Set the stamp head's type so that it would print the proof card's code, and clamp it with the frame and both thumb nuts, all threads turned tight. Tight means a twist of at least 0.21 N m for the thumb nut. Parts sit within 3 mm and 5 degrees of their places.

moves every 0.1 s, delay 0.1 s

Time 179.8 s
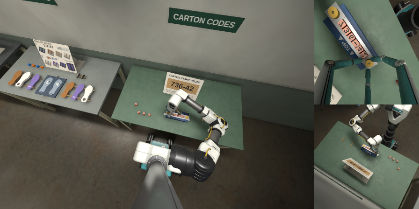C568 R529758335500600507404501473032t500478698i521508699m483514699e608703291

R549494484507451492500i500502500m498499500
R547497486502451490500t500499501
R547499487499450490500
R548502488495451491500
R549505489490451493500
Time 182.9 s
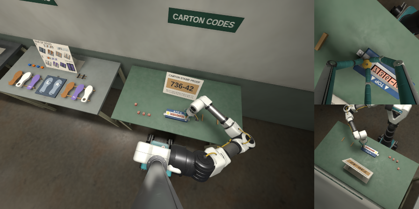C568 R567766325500600500402500520022t500483698i517504699m488513699e630691263

Ri477502493m512476492
R499498501500511499500i477506494m510473492
hold
Ri476507493m510472491
hold
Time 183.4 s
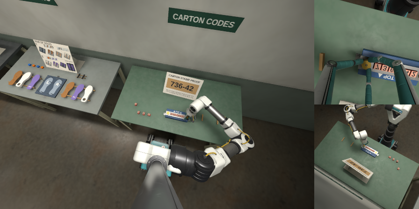C568 R567766325500600500414500551021t500483698i515502698m488514699e630692263

hold
R500496501t500507498i490500497m508489496
R500493501501497500500t500499500i501499500m501500500
R500493501501481500500i501500500m500501500
R499494501501466500500t500498500i501501500m498500500
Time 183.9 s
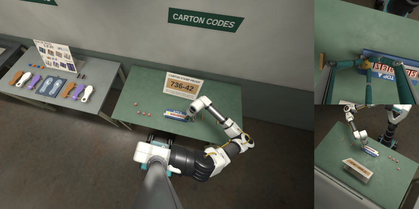C568 R567765325500600500413500550024t500482698i517503699m488515699e630692263

R499500500500467500500t500498500i500501500m498501500
R499504499500479500500t500497500i502501500m497501500
R499504499t500496500i505506500m494500500
Ri505508500m494498500
Rt500497501m495498500
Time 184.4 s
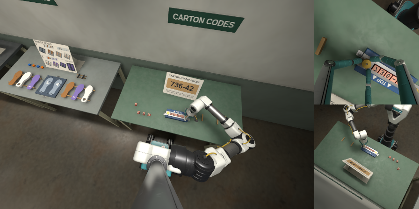C568 R567766325500600501402500520032t500478698i520507699m483515699e630691263

Ri501503501m497498500
Ri499501501
hold
Rt500505500i496499500m504497500
Ri495498500
Rt500505500i495498500
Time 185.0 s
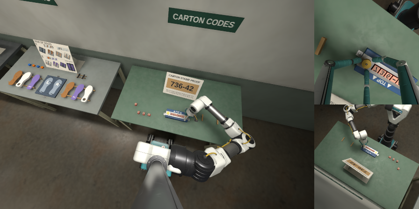C568 R567766325500600501402500520033t500478699i520512700m480512699e631691263

Rt500504500i495497500m504498500
Rt500502499i497498499m503498499
Rt500508497i491494496m510494496
Rt500514495i483490493m517490493
Rt500517494i479488491m521488492
Rm520488492
hold
R498499499500504500500m518487492
R498499499500511500500
